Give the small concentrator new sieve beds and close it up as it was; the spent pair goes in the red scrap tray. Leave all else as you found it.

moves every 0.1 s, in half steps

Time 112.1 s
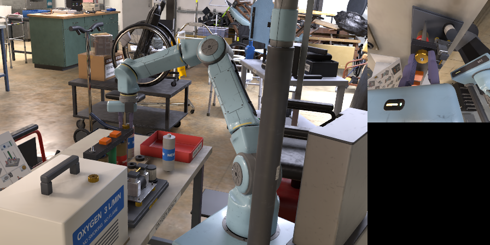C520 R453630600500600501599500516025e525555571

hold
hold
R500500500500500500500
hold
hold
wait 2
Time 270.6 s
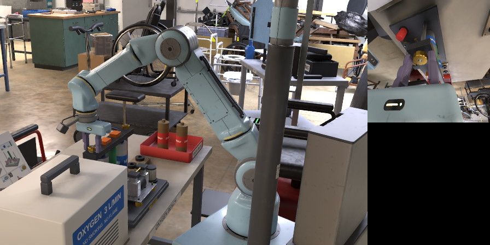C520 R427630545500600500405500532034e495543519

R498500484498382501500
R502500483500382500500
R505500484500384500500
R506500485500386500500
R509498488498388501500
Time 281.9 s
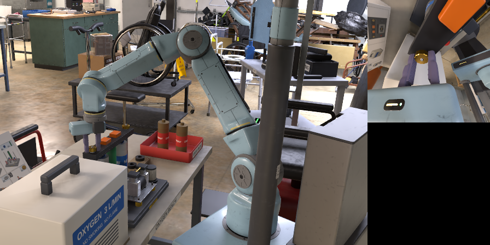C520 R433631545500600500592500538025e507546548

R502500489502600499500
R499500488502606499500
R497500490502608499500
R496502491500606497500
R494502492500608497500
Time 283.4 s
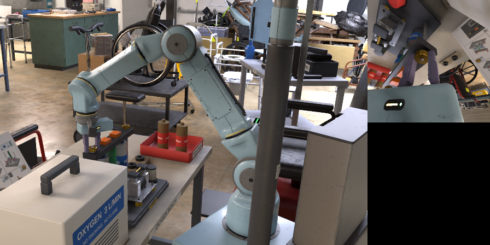C520 R427630543500600500411500454025e498542524

R499502508499612498500e491502484
R502502509500614497500
R504502509500616497500
R506502508502618499500
R509502508502620499500
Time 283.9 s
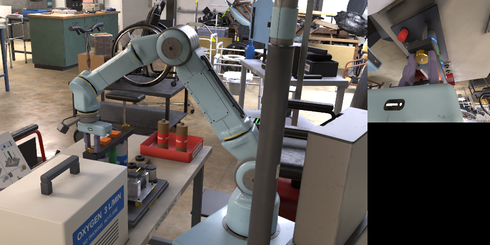C520 R428631546500600500417500556025e495542518

R509502506499620498500
R511502504499618498500
R511502502500608500500
R510502500502590499500
R506502498502560499500
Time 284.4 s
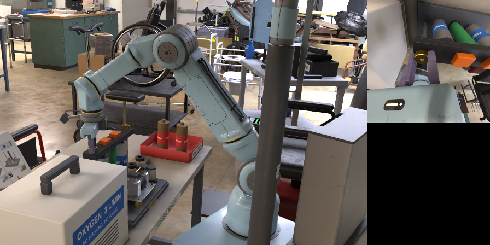C520 R431631547500600500505500600025e494542510

R502502499500528500500
R500502500
hold
R500502500500498500510
R500502500500498500509
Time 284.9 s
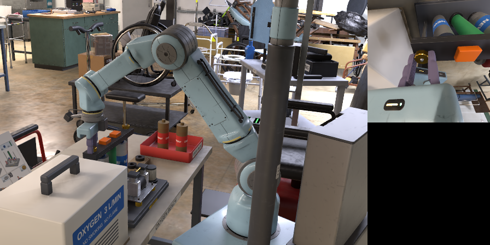C520 R431631547500600500518500598025e493542509

hold
hold
hold
R497500502500480500500
R492500506500446500500
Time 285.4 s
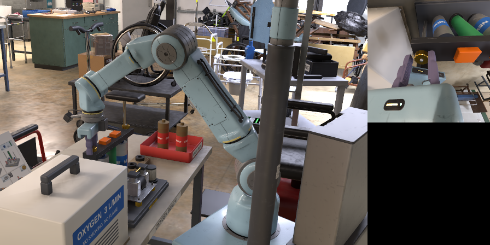C520 R431631547500600500511500599034e493543510

R488500504500416500500
R487500500500396500500
R485500494498386501500
R486500491498384501500e506502535
R489500488500382500500e508500534
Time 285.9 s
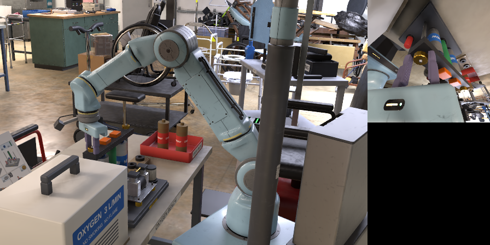C520 R427631546500600500425500566034e494543518

R492498486500382500500
R495500484500382500500
R500500483500384500500
R505500484498384501500
R508500484497382500500
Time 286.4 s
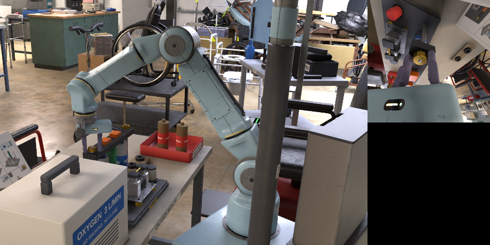C520 R427631542500600500407500462034e497542524

R510500487500384500500
R512500489500386500500
R514498492500388500500
R515500496498388501500
R514500499498388501500
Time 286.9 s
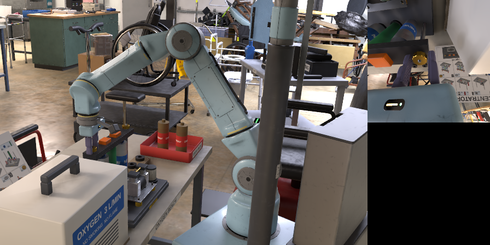C520 R430631540500600500489500401034e501542530

R515500504498390501500
R515500504500392500500
R513500508500392500500
R510500510498392501500
R510500513498392501500
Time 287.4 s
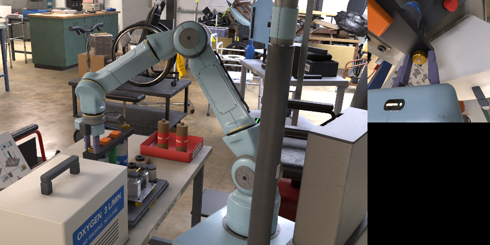C520 R433631541500600500579500439034e506542538

R508500514498394501500
R504500515500394500500e510514540
R499500516500396500500
R495500514498402501500
R492500509498412501500
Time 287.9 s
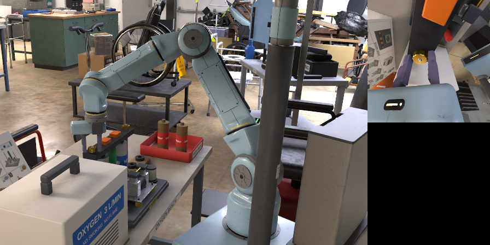C520 R434631545500600500595500531034e508545548

R491500504500436500500
R494500502500470500500
hold
hold
hold
R500500500500502500466
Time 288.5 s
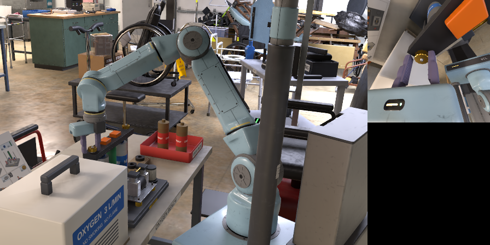C520 R433631546500600500582500558034e507547550

hold
hold
hold
hold
hold
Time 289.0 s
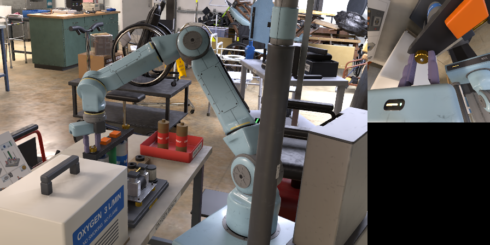C520 R433631546500600500582500557025e507547550

R502500499500514500500
R502500496500538500500
R502500493500564500500
R503500490500586500500
R502502489502598499500
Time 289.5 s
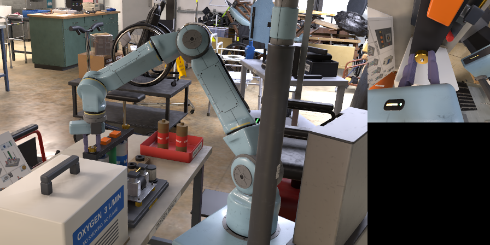C520 R433631544500600500599500516024e507545546

R499502488502604499500
R499502488502608499500
R496502488500608497500
R494502489500606497500
R492502493500606497500
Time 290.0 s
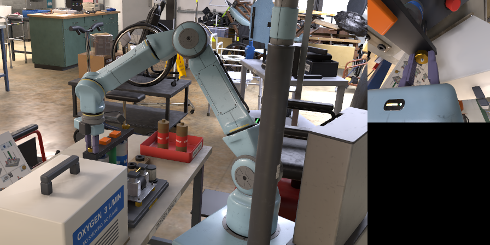C520 R432631542499600500567500426024e505542537

R492502493500606497500e486500478
R491502494500608497500
R490502497500610497500
R490502500500614497500
R490502503500612497500
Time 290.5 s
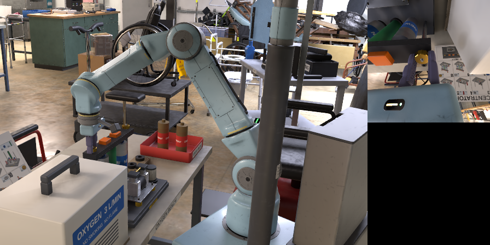C520 R429631541499600500471500404024e501542530

R492502503500602497500
R495502504500582497500
R497502502499564498500
R497502502499552498500
R498502501500544497500
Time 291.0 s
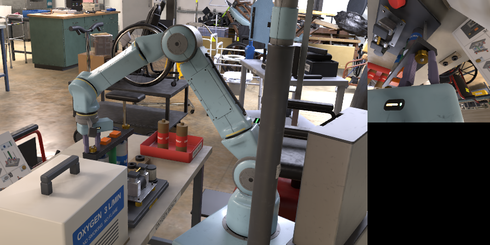C520 R428631542499600500414499449024e498542525

R498502501500540497500
R500502503499540498500
R500502503499542498500
R500502503499542498500
R500502503499542498500
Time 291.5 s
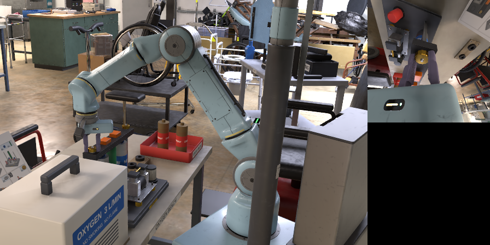C520 R427631544499600500401499484024e497542523

R501502502499538498500
R500502500499526498500
R500502500499518498500
R500502500499514498500
R500502500499514498500
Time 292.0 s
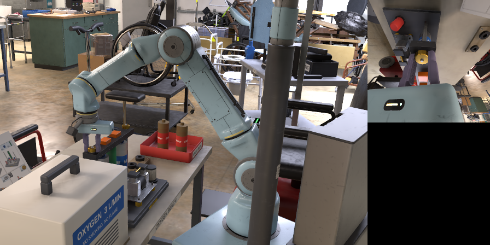C520 R427631544499600500400499508024e496542521

R500502500499516498500
R500502500499516498500
R500500500500494500500
hold
hold
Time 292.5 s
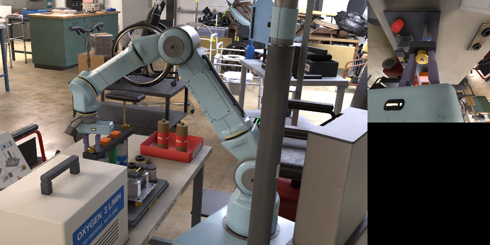C520 R427631544499600500401499511024e496542521

hold
hold
R500500500500498500521
hold
hold
hold
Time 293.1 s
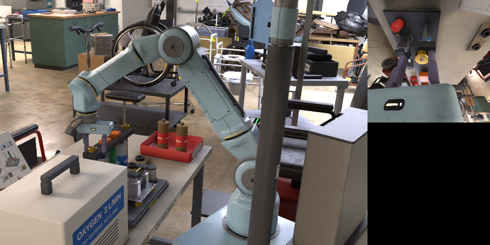C520 R427631544499600500401499510046e496542521

hold
hold
R498494501
R496486501
R495472496499498498500
R497458490499496498500
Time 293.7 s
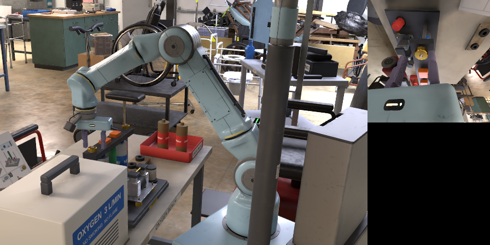C520 R426626544500600500400500509046e497542521

R500450473500476500500
R503448450500444500500
R504452435500418500500
R504456432500404500500
R504460432500396500500
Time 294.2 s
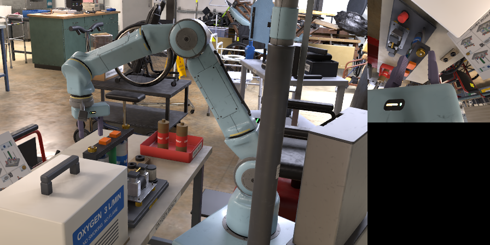C520 R427613529500600500416500446046e503537517

R501462432500392500500
R503462430498392501500
R503464430498394501500
R505468429500394500500
R502472426500392500500
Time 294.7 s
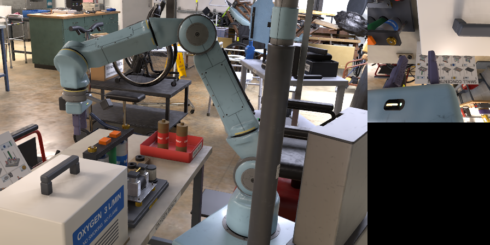C520 R428604510500600500501500400046e507535514

R504478425500392500500
R504486425497394500500
R504496422497394500500
R504506422500394500500
R504514425500410500500
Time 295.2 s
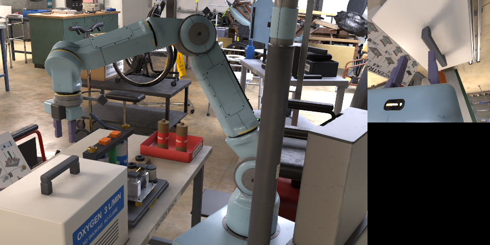C520 R429602489500600500585500447046e506535512

R503518428498436501500
R502524446498462501500
R502524473
R501520492
R499514498
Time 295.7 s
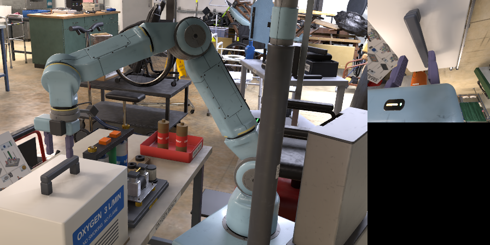C520 R429608479500600500595500468046e502537510

R500508500
hold
hold
R500500500
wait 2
R497512500
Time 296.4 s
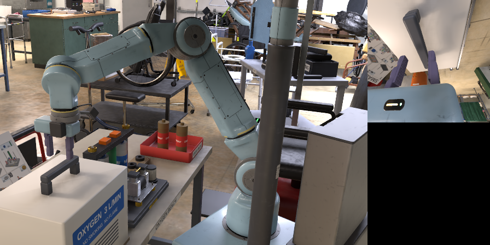C520 R429609479500600500595500468046e502537510

R494526502
R494532502
R498530501
R502530499
R500528500
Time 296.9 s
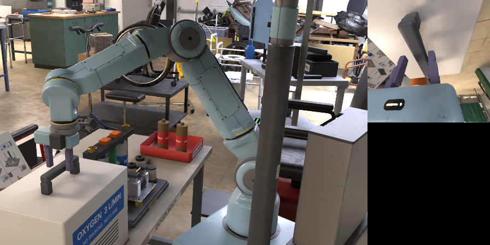C520 R428617480500600500595500468046e499539511

R496520501
R494510502
hold
hold
hold
R500500500500500500460
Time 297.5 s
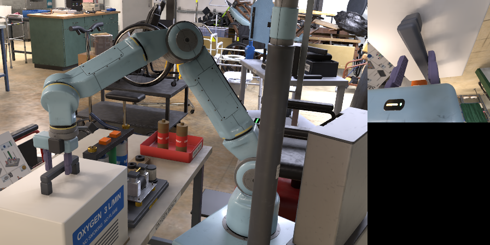C520 R427619480500600500595500468046e497540511

R500500500500500500460
R500500500500500500460
R500500500500500500469
hold
hold
